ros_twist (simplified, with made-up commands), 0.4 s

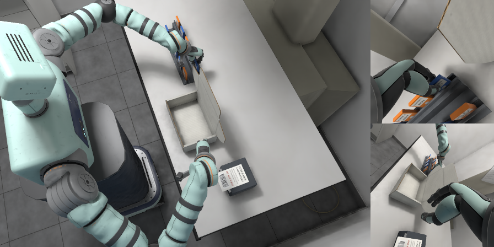R 427 -210 252, 15 0 -99, 35 94 5, 26, tips 13 20 104, 18 59 106, 4 59 105. L 576 246 98, 0 0 -100, -100 0 0, 4, tips 13 -30 105, 18 -47 106, 3 -48 105. Base. Camera 279 -446 1217, 12 35 -93, 94 -34 -1

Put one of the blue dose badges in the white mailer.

right_twist: {linear: {x: 0.000, y: 0.000, z: 0.000}, angular: {x: 0.00, y: 0.00, z: 0.00}}
right_gripper: {position: 0.026}
right_thumb: {thumb_x: 0.000, thumb_y: 0.000, thumb_z: 0.000}
right_index: {index_x: 0.000, index_y: 0.000, index_z: 0.000}
right_middle: {middle_x: 0.000, middle_y: 0.000, middle_z: 0.000}
left_twist: {linear: {x: -0.087, y: -0.013, z: 0.109}, angular: {x: 0.01, y: 0.05, z: 0.00}}
left_gripper: {position: 0.000}
left_thumb: {thumb_x: 0.000, thumb_y: 0.000, thumb_z: 0.000}
left_index: {index_x: 0.000, index_y: 0.000, index_z: 0.000}
left_middle: {middle_x: 0.000, middle_y: 0.000, middle_z: 0.000}
cmd_vel: {linear: {x: 0.000, y: 0.000}, angular: {z: 0.000}}
